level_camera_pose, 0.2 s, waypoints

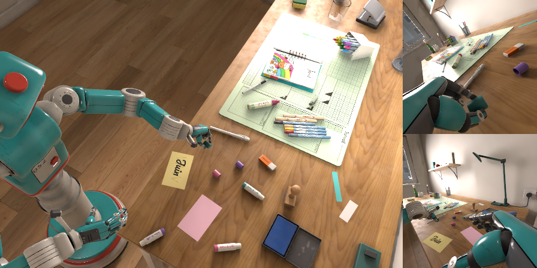R -195 744 268, 19 49 85, 98 -16 -12, 63, tips 10 -8 81, 14 69 82, 3 70 83, -8 70 80, -19 69 68. L 50 895 556, 38 90 -21, -69 13 -71, 9, tips 10 -16 82, 10 -41 83, 4 -29 47, -7 -27 41, -14 -25 37. Camera 948, 3 83 55, 100 -3 0
R451686317519549585598484488063t500500500i500500500m500500500r500500500l500500500 L513724389538590479431513429009t500500500i500500500m500500500r500500500l500500500

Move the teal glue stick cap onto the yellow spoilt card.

R451686317519549585598483487063 L508729389535590474422512438000t501492498i501507498m500500501
